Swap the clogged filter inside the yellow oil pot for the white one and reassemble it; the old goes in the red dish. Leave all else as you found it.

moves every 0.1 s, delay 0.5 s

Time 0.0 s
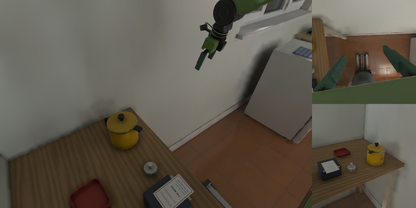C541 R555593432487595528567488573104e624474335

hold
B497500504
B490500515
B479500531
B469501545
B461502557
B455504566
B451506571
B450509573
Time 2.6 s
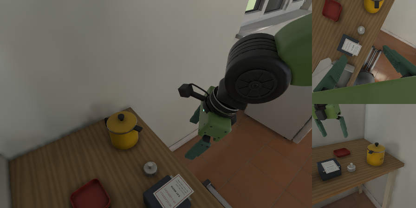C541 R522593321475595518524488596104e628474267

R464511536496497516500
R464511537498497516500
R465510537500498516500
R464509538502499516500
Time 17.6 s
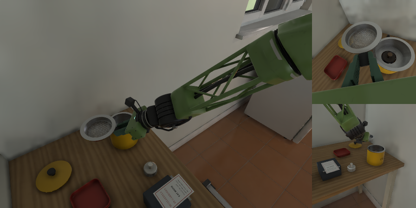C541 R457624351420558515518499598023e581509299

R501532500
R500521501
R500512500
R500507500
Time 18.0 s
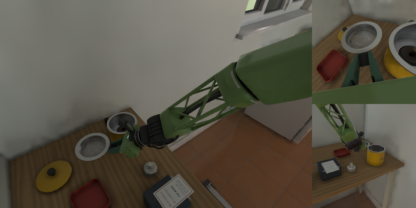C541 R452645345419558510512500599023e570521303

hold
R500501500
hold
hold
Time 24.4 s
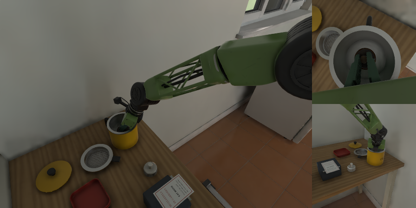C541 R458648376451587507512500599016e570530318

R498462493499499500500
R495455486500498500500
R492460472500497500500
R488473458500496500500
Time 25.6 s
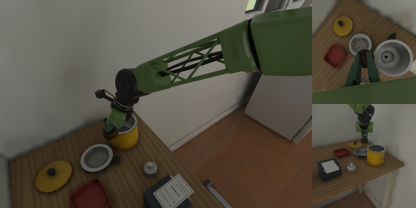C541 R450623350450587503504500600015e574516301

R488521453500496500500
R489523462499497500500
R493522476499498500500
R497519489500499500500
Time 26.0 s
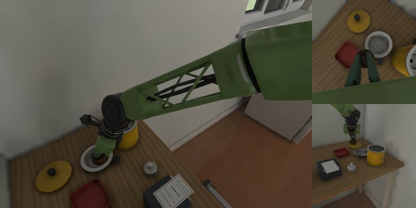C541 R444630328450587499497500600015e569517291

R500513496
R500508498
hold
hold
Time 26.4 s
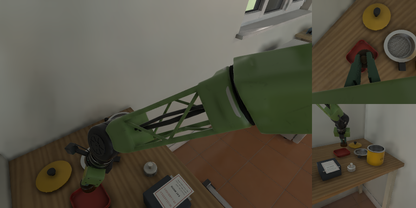C541 R439639310450587496492500600015e562520283

hold
R499507498
R499515496
R499522494
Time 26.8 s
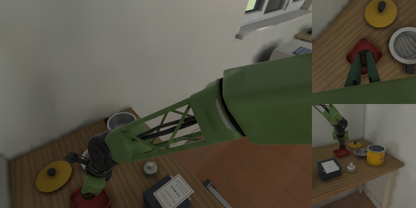C541 R439644308450587496491500600015e560522282

R500523495
R499519497
R500513499
R500508499
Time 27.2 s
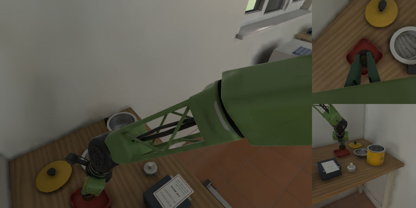C541 R438646307450587496491500600015e559523282

R500506500
R500503500
hold
hold
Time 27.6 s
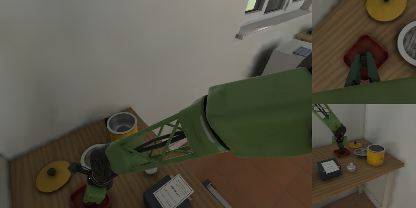C541 R438655306450587496491500600015e556527282

R500500500500500500522
hold
hold
hold
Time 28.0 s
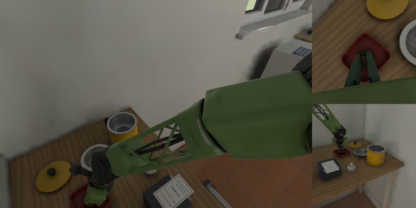C541 R438657306450587496491500600015e555528282

hold
hold
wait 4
R500490500
R501480501
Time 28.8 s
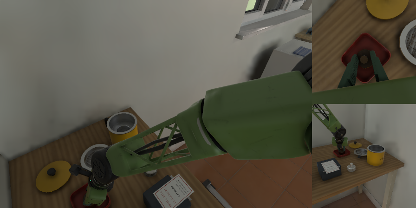C541 R438657306450587496491500600038e555528282

R508475504500499500500
R517478509
R530485516500498500500
R540493521500498500500
R545498523500498500500
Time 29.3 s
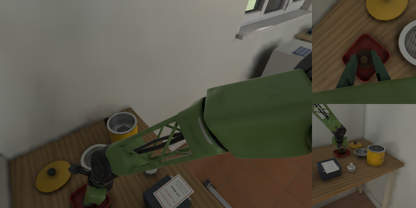C541 R438654306450587496491500600038e555527282

R546498523500497500500
R546498524500497500500
R546498524500497499500
R546497524500497499500
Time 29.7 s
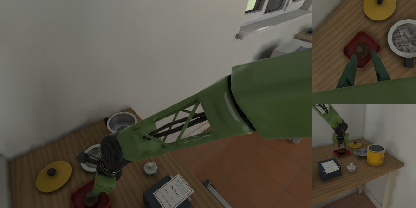C541 R447646311450587495489500599038e562520283

R545498524
R542499522499498500500
R536499518499498499500
R527499514500498499500
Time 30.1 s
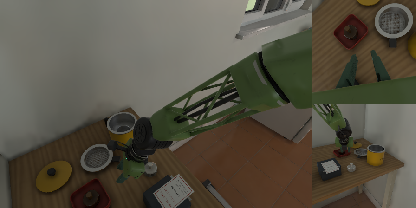C541 R467645321450586493485499599038e574512290

R518499509
R511500505
R506500503
hold
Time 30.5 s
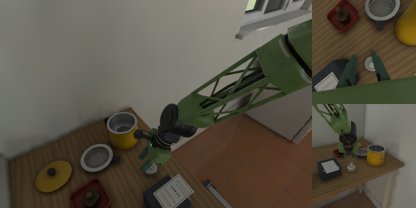C541 R486644330450586491482500598038e584505296

hold
hold
hold
hold
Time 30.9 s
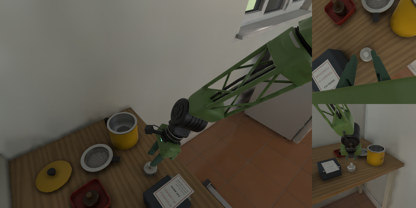C541 R493644333451587490481500598038e589503299

R498508500
R496517500
R494524500
R494524500
R495520500
R496515499
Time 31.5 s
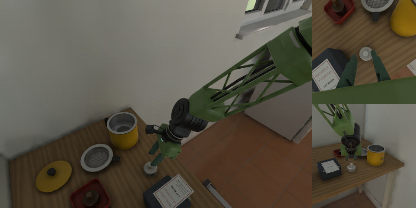C541 R493644334451587490481500598038e590503300

R497509499
R498506499
hold
R500501500
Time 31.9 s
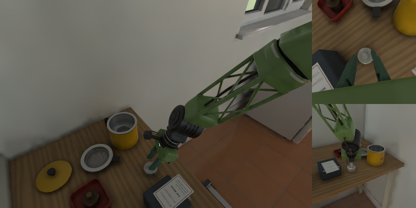C541 R491653334451587490481500598038e584508302

hold
R500500500500500500470
hold
hold
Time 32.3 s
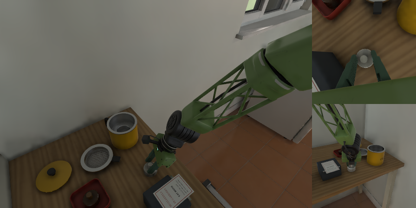C541 R490657334451587490481500598038e581511303

hold
hold
hold
hold
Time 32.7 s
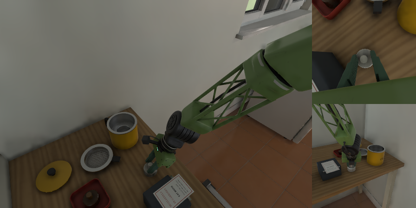C541 R490658334451587490481500598029e581511303

hold
R500490500
R500478501
R498464504
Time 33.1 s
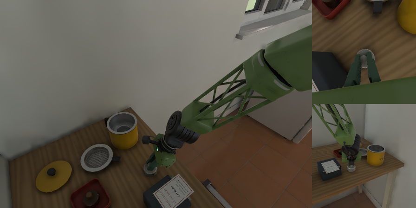C541 R490658334451587490481500598016e581511303

R493457508500501500500
R488455515500503500500
R483456522500505500500
R478463529500507500500
R474469534500508500500
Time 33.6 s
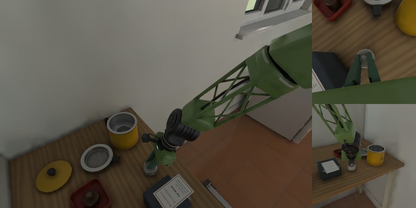C541 R490653334451587490481500598016e583509302

R471477538500509501500
R469482540500509501500
R469485540501510501500
R469486540501510500500
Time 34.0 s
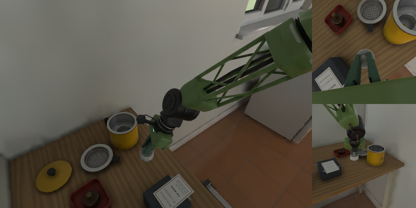C541 R485635340451587492485500599016e590503299

R473491535500508500500
R477499529500507501500
R486507518
R493512509501502501500
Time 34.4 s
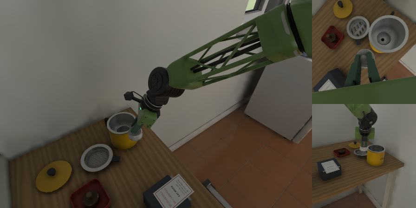C541 R473624355450587498497501600016e587507304

R498511504
R500507501
R500504500
hold
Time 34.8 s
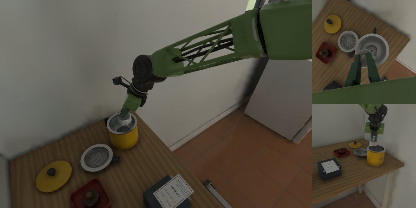C541 R462620371451587504510501600016e580516310

hold
hold
hold
R497510503
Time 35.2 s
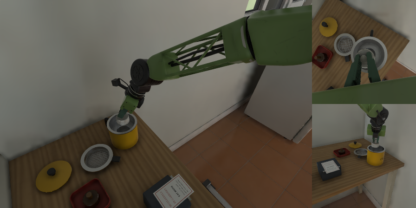C541 R460624373450586506511500599016e578519312

R495521507
R494530508
R497528505
R499522502
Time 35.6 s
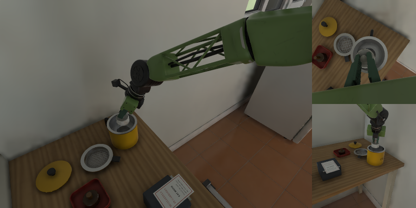C541 R460625373450586506511500599016e578519312

R499517500
R500513499
R500514500
R500515501
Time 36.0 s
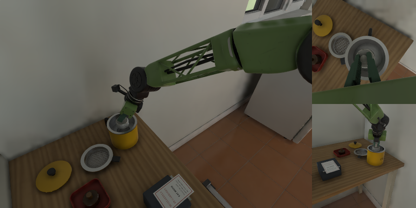C541 R458634376450586506511500599016e575523315

R500516500
R500513500
R500508500
R500503500
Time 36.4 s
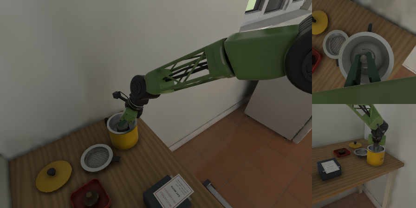C541 R458641376450586506511500599016e572527316

hold
hold
R500500500500500500522
hold
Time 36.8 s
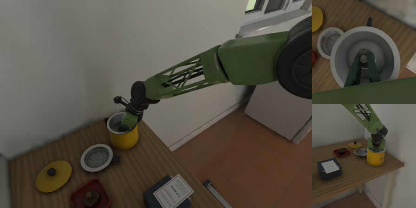C541 R458647376450586506511500599016e570530318

hold
hold
hold
hold
hold
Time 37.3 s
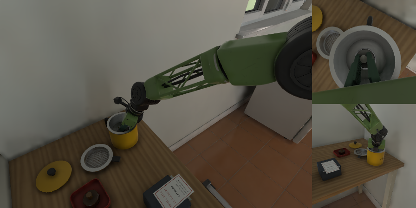C541 R458648376450586506511500599018e570530318

hold
R500490500
R500478499
R501463495500501502500
R501458489500500504500
R501464480501500507500
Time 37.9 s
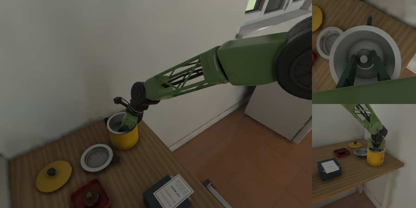C541 R458648376450586506511500599038e570530318

R500477474501500510500
R500484472501500511503
R501490477501500509500
R500496481501500507500
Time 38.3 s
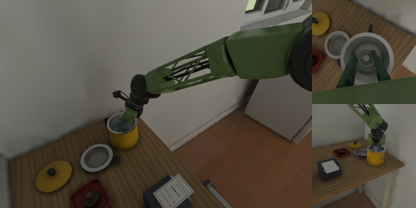C541 R458637374448585506512500599038e573526316

R500501484500500506500
R501500485500500506500
R501500485501500506500
R500502484501500506500
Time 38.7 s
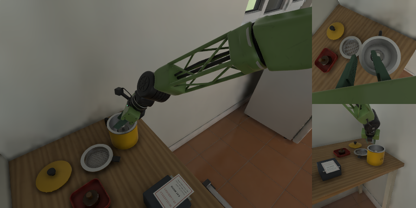C541 R458626364437577507512500599041e579515308

R500506484500500506500
R501510486500500506500
R501513487501500505500
R501512487501500505500
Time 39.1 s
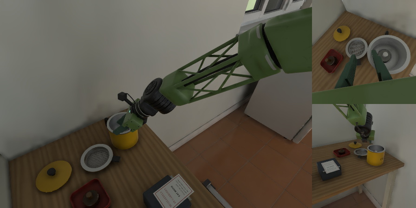C541 R458626357430571508512500599041e581512304

R501512487501500505500
R500520489500500505500
R500532491500500504500
R500535494
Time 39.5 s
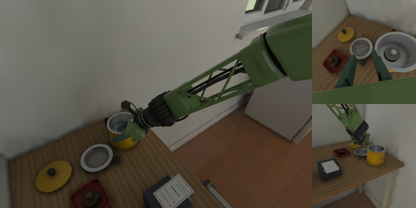C541 R459629350424565509512500599041e581511302

R500525497
R500515499
R500510500
R500505500
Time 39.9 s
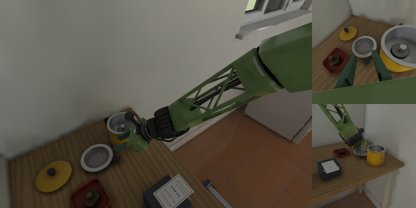C541 R459637345420559510512500599041e578513301

hold
hold
hold
hold
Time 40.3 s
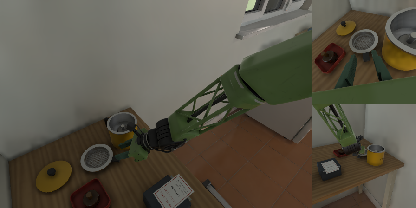C541 R459647344420559510512500599041e573519303

R495508500
R490516501
R486523501500500501500
R487523501
R490522501
R494516501
